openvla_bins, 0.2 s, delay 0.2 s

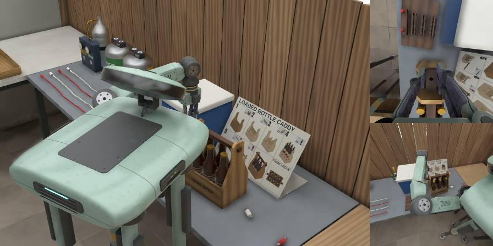R 20 -13 1896, 0 85 53, 73 -36 58, 23. Base. Camera 1261, 0 -85 -53

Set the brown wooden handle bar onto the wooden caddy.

131 129 126 128 128 128 2 128 128 128
